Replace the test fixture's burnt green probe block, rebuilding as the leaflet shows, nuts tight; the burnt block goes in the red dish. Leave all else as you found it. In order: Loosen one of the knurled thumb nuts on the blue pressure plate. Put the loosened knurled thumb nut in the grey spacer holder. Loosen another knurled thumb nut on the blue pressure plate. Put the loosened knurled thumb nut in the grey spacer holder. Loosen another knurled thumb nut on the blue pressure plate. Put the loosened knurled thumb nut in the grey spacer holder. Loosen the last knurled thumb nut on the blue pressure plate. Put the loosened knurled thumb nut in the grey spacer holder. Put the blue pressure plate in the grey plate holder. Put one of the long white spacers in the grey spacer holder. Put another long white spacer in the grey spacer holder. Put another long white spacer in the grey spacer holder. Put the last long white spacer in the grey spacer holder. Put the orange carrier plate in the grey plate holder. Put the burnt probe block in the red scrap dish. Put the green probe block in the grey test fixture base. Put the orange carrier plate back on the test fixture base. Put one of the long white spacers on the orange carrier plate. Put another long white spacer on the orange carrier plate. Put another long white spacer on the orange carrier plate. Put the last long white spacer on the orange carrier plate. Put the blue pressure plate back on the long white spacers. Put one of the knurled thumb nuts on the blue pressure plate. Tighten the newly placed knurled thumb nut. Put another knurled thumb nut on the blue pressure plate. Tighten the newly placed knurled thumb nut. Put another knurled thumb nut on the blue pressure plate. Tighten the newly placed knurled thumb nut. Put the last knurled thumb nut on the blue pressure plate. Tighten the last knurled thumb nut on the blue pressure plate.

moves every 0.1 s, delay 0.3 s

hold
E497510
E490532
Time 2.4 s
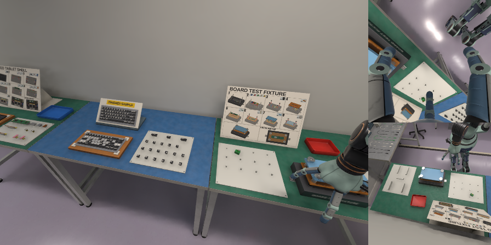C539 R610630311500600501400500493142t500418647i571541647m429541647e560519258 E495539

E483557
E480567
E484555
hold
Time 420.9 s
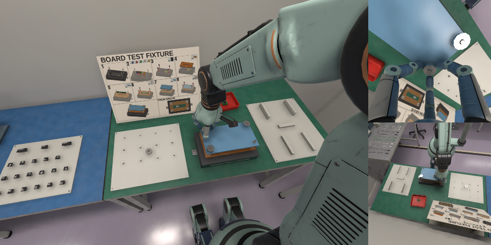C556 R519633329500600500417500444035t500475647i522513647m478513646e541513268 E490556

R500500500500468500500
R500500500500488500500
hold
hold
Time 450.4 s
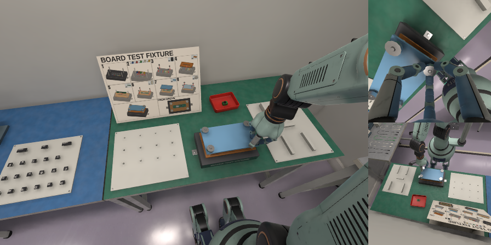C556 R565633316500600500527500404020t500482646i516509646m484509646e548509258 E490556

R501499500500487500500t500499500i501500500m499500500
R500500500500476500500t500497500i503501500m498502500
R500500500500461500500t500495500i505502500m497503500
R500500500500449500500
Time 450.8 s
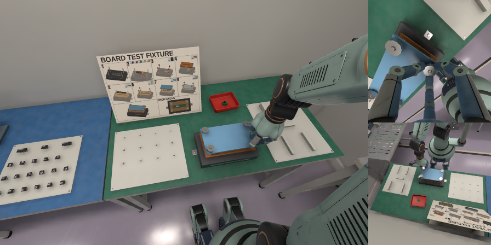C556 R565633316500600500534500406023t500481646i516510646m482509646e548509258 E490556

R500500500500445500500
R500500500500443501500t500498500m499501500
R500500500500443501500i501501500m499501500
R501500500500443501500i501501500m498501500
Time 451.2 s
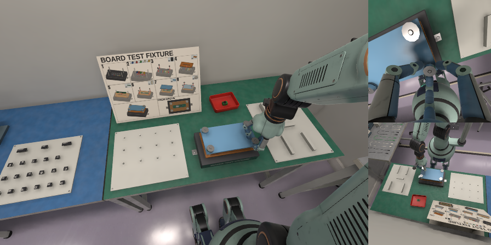C556 R565633316501600500587499450031t500476646i521512646m480512646e548509258 E490556

R500500499500443500500t500499500
R500500500500443500500
R500500500500442501500
R500500500500443501500
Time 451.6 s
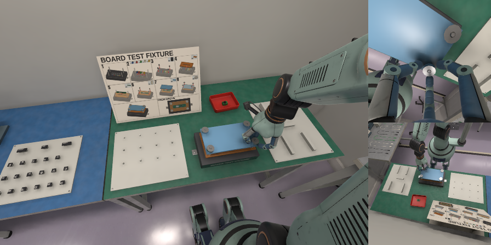C556 R565633316500600500597500522034t500475646i522512646m478513646e548509258 E490556

R500500500500444500500
R500500500500442500500
R500500500500443501500
R500500500500443501500
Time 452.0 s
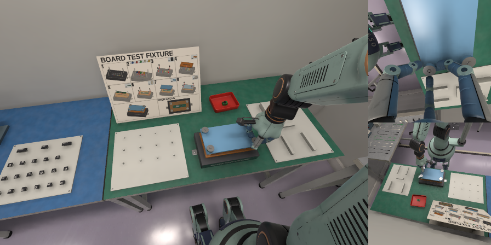C556 R565633316500600500536500593035t500474646i522513646m477513646e548509257 E490556

R500500500500443500500
R500500500500442500500
R500500500500443500500
R500500500500443500500
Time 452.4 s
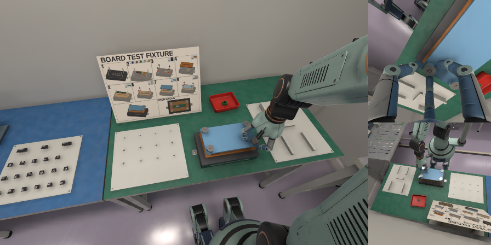C556 R565633316500600500453500588035t500474646i522513646m477513646e548509257 E490556

R500500500500443500500
R500500500500443500500
R500500500500443501500
R500500500500443501500
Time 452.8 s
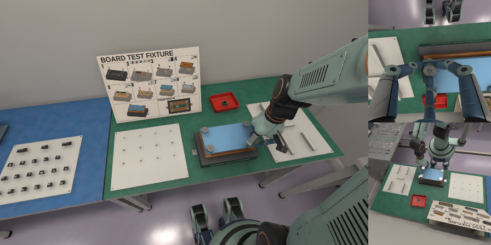C556 R565633316500600500405500532035t500474646i522513646m477513646e548509257 E490556

R500500500500444500500
R500500500500447500500
R500500500500467500500
R500500500500489500500
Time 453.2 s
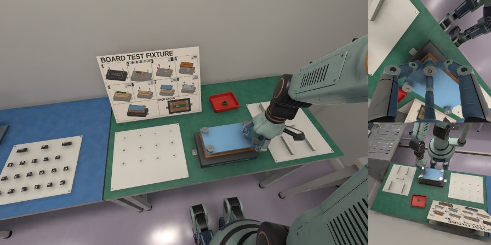C556 R565633316500600500420500440035t500474646i522513646m477513646e548509257 E490556

hold
hold
Rt500504500i496498500m504498500
hold
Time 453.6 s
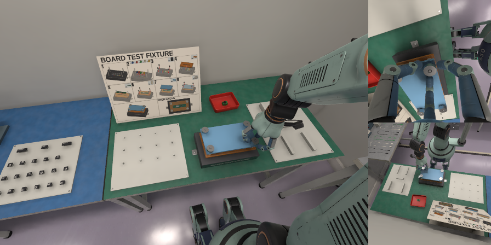C556 R565633316500600500441500419035t500474646i522513646m477513646e548509258 E490556

Rt500504500
Rt500504500i496498500m504498500
Rt500504500i496498500m504498500
Rt500504500i499499500m504498500
Rt500505498i493496497m507496497
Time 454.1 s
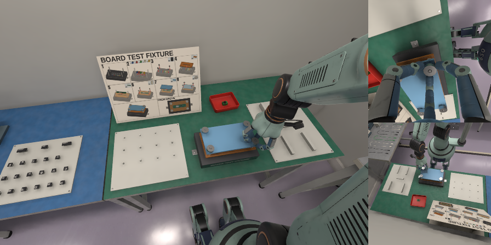C556 R565633316500600500441500419026t500479646i518511646m481511646e548509258 E490556

Rt500510495i486492492m513492492
R500500500500504500500t500514493i481489489m518490489
R500500500500524500500t500513493m517490490
R500500500500547500500
R500500500500557499500t500513493i481491489m517489489
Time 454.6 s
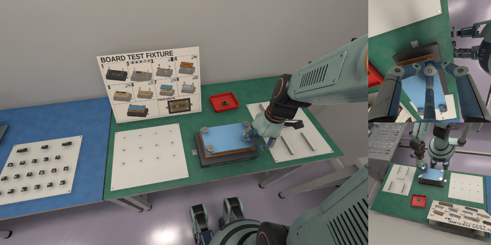C556 R565633316500600500441500419022t500481646i517510646m484509646e548509258 E490556

R500500500500559499500t500515492i478490487m519487487
R500499500500559500500t500517491i476489485m521486485
R500499500500559500500t500518490i474489484m522485485
R500500500500560499500
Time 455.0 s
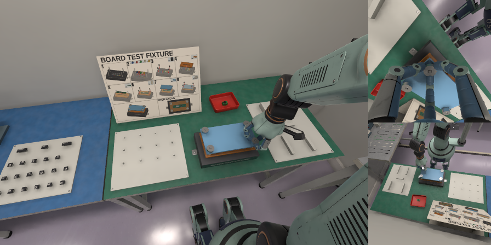C556 R565633316500600500403500476021t500482645i517508646m485510645e548509258 E490556

R500499501500560499500
R500499501500559500500
R500499501500559500500
R500499501500559499500
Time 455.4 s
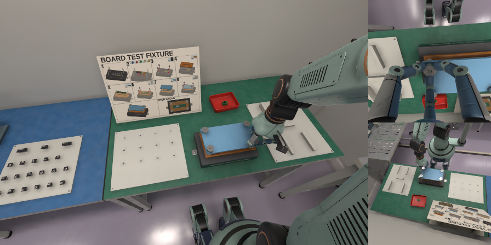C556 R565634316500600500421500561020t500482645i516508645m485509645e548509258 E490556

R500499501500559499500
R500499501500560500500
R501499501500559500500
R501499500500559499500
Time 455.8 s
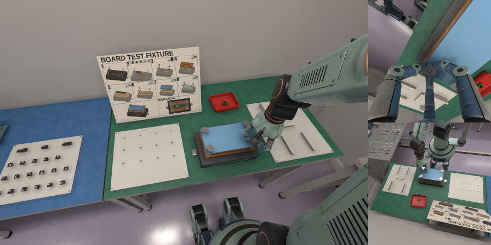C556 R565634316500600500498500600020t500482645i516508645m484509645e548509258 E490556

R500499500500559499500i475491485
R501499500500559499500
R501499500500559500500
R500499500500559500500
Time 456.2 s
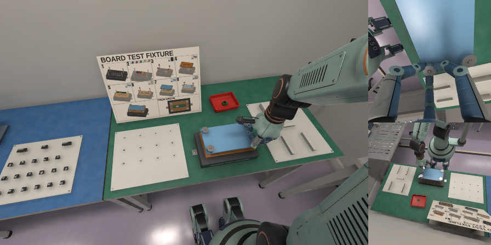C556 R565634316500600500577500564020t500482645i516508645m484509645e548509258 E490556

R500499500500559499500
R500499500500559499500
R500499500500559499500
R500499500500560499500
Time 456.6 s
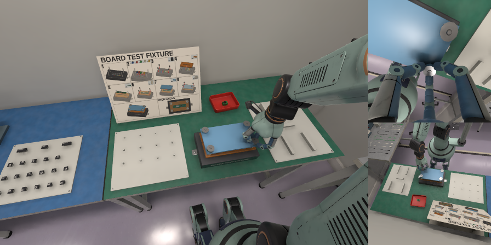C556 R565634316500600500598500480020t500482645i516509645m484509646e548509258 E490556

R500499500500556500500
R500499500500535500500
R500499500500512500500
Rt500515493i478491488m521488487
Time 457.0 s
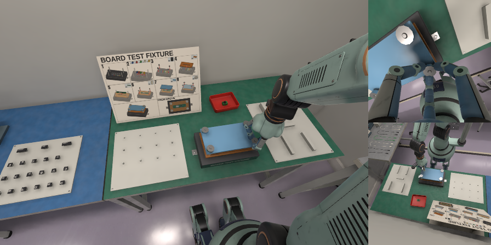C556 R565634316500600500546500411020t500482645i516509645m484509646e548509258 E490556

Rt500511495i483494491m517490490
hold
hold
hold
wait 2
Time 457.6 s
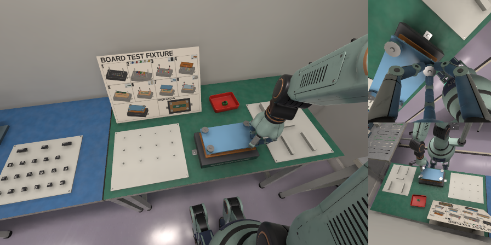C556 R565634316500600500527500404021t500482645i516509646m483509646e548509258 E490556

R500499500500499500500t500506498i491497496m509495496
R500499500500497500500t500499500i499500500m501500500
R500499500500488500500t500498500i502501500m498501500
R499499500500477500500t500496500i503502500m497502500
R500499500500462500500i503501500
R500500500500449500500i502501500
R500500500500444501500i502501500m498501500
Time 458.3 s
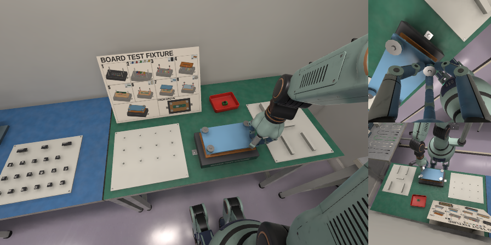C556 R565633316500600500539500408025t500479646i517511646m481510646e548509258 E490556

R500500499500443501500t500499500i502501500
R500500500500444500500t500498500i502501500m498501500
R500500500500444500500m499501500
R500500500500443501500t500498501i502501501
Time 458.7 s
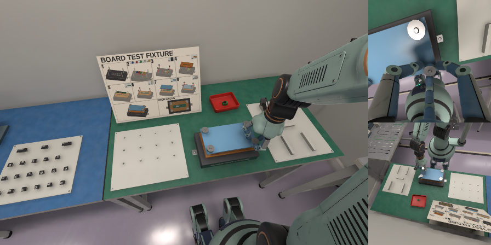C556 R565633316500600500592500460030t500477646i520512646m479511646e548509257 E490556

R500500500500443501500
R500500500500443501500
R500500500500443500500
R500500500500443500500
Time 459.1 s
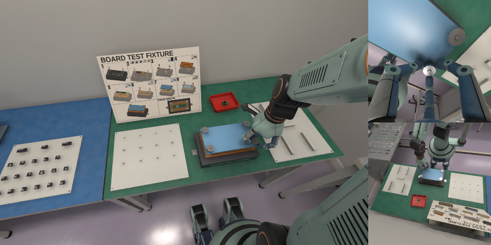C556 R565633316500600500590500543035t500475646i522513646m478512646e548509257 E490556

R500500500500443501500
R500500500500443501500
R500500500500443500500
R500500500500442500500
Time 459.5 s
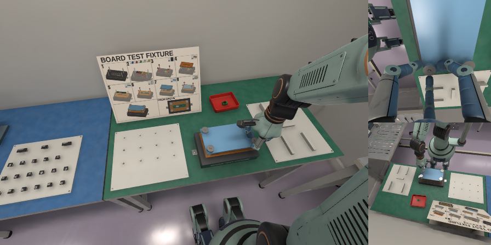C556 R565633316500600500526500597035t500474647i522513647m478512646e548509257 E490556

R500500500500443500500
R500500500500443500500
R500500500500443500500
R500500500500443501500
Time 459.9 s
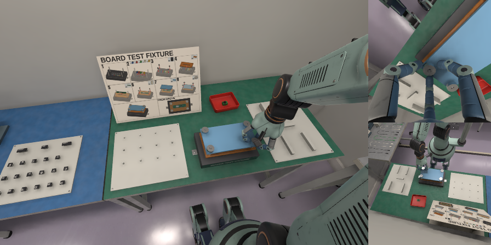C556 R565633316500600500453500588035t500474647i522513647m478512646e548509257 E490556

R500500500500443501500
R500500500500443500500
R500500500500442500500
R500500500500443500500
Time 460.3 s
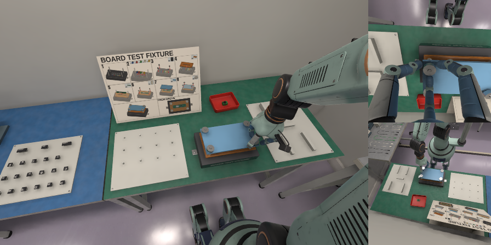C556 R565633316500600500402500521035t500474647i522513647m478512646e548509257 E490556

R500500500500447500500
R500500500500467500500
hold
hold
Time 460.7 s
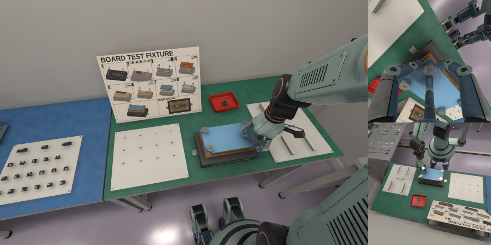C556 R565633316500600500426500432035t500474647i522513647m478512646e548509258 E490556

hold
hold
hold
R500501500
hold
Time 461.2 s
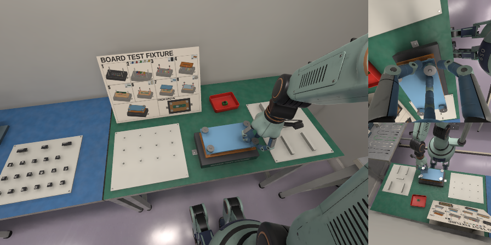C556 R565633316500600500441500419035t500474647i522513647m478512646e548509258 E490556

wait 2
Rt500505500i495497500m504498500
hold
Rt500505500i495497500
Rt500505500i495497500m504498501
Ri499499499m504498500
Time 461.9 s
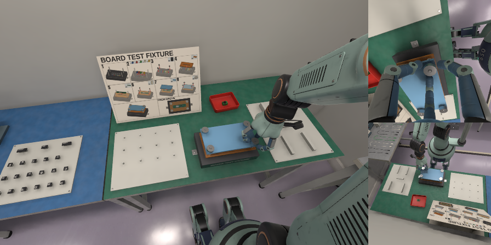C556 R565633316500600500441500419031t500477647i521512647m479512646e548509258 E490556

Rt500504498i494496497m504498498
Rt500509495i486492492m511494493
Rt500513493i481489489m516491490
R500500500500513500500t500514493i480489489m516490490
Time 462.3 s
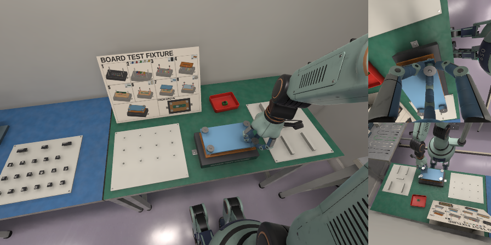C556 R565633316500600500441500419024t500481647i518511647m483510647e548509258 E490556

R500499500500537500500
R500499500500553500500
R500499500500558500500t500514493i480490489m517490490
R500499500500560499500t500516492i477488487m519488488
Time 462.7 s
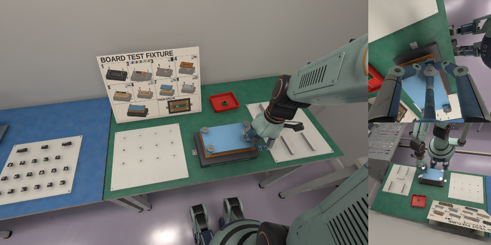C556 R565634316500600500422500437021t500482646i517509646m484509645e548509258 E490556

R500499500500559499500t500518490i475487484m522487486
R500499501500559500500t500519490i474487483m523486485
R500499501500560500500
R500499501500559499500
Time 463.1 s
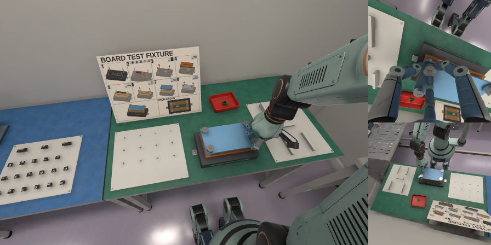C556 R565634316500600500402500520020t500482646i516508646m484509645e548509258 E490556

R500499501500560499500
R500499501500559500500
R500499501500560500500
R501499501500560499500
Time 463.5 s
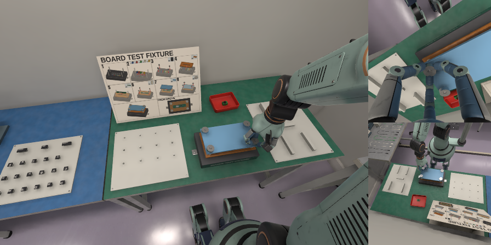C556 R565634316500600500455501589020t500482646i516508646m484509645e548509258 E490556

R501499501500559499500
R501499501500560499500
R501499500500559500500i474489484
R501499500501559500500
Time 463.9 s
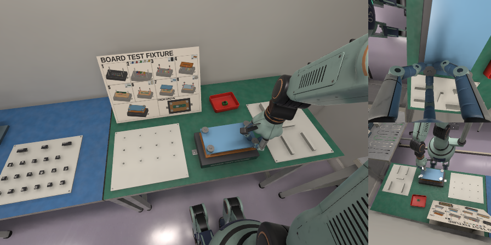C556 R565634316500600499542500591020t500482646i516508646m484509645e548509258 E490556

R501499500500559499500
R500499500500559499500
R501499500500559499500
R501499500500559500500
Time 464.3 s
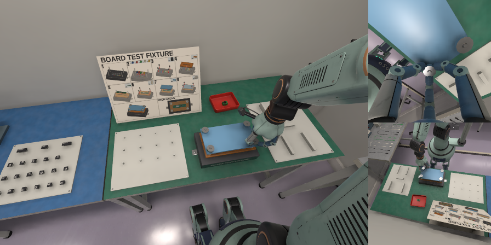C556 R565634316500600500594500535020t500482646i516509646m484509645e548509258 E490556

R500499500500560500500
R500499500500559499500
R500499500500560499500t500514493i480493490m516489490
R500499500500547500500i479494490m515485490
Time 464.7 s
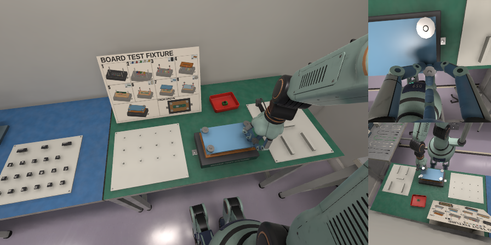C556 R565634316500600500580500440020t500482646i516508646m484510646e548509258 E490556

R500499500500523500500t500516491i476493487m515481488
Rt500518490i473493485m517478486
Rt500519490i472493484m517477485
Ri471493484m517476485
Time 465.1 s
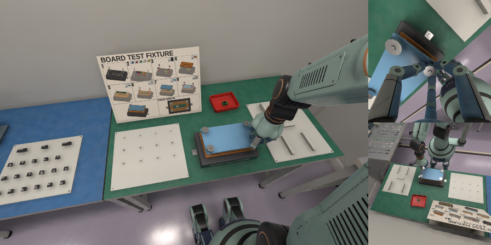C556 R565634316500600500528500404021t500482646i517507646m487514645e548509258 E490556

Rm516476485
hold
R501498500i471493484m515475485
hold
Ri472493484m515474484
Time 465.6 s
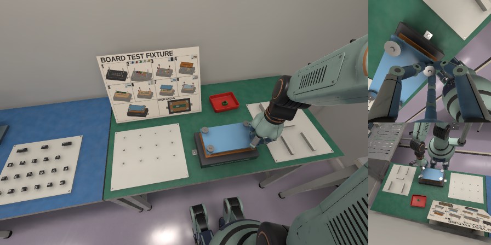C556 R565634316500600500528500404020t500482646i517507646m487514645e548509258 E490556

hold
hold
R500498501500500500500t500511495i486496493m510488493
R500498501500499500500t500501500i500499500m501500500
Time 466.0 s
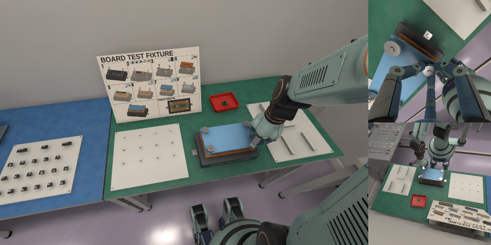C556 R565634316500600500528500404020t500482646i515509646m486512645e548509258 E490556

R500497501500499500500t500498500i502500500m499501500
R500495500500499500500t500496500i504501500m497501500
R500489500t500489500i510505500m490503500
R500483500500498500500t500477500i522512500m477509500
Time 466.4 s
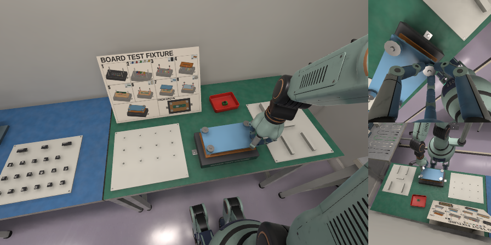C556 R565634316500600500529500404022t500481646i515510646m485513646e548509258 E490556

R500480499499489500500t500476500i523513500m476510500
R500477499499479500500i516509500m483507500
R499472498500469500500
R499466497500462501500
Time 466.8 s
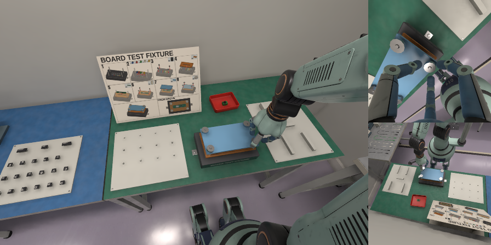C556 R565628316500600500533500406054t500464647i530517647m471519647e547508252 E490556

R498465493500459501500t500499500i501501500
R498468489500460500500
R497477486499465500500
R497488485499473500500
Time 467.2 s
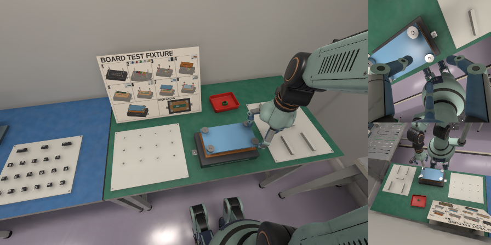C556 R565617315500600500569500427079t500453646i541523647m459524646e545506245 E490556

R498495491499485500500
hold
R500500500
R500500500500500500500
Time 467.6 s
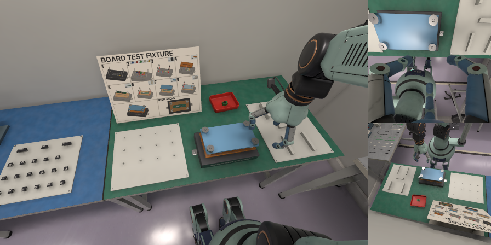C556 R563606309500600500597500474079t500452646i541524647m459524646e542506233 E490556

hold
hold
hold
hold
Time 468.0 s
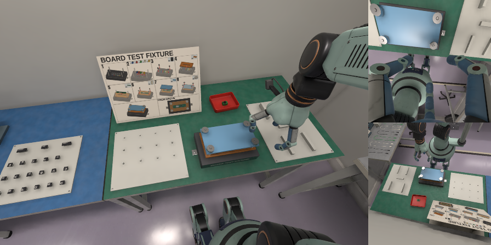C556 R563606309500600500597500475079t500452646i541524647m459524646e542506233 E490556

hold
hold
hold
hold
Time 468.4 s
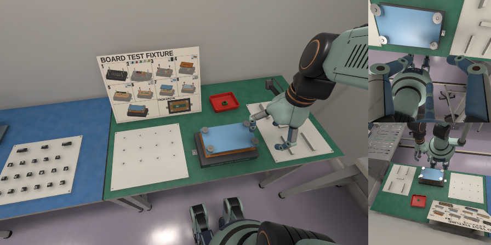C556 R563606309500600500597500475079t500452646i541524647m459524646e542506233 E490556

hold
hold
hold
hold
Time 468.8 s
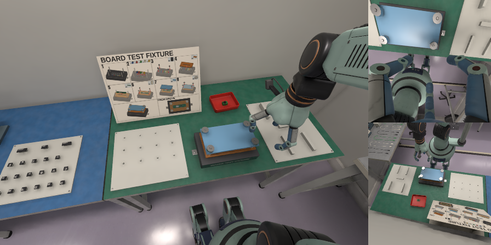C556 R563606309500600500597500475079t500452646i541524647m459524646e542506233 E490556

done
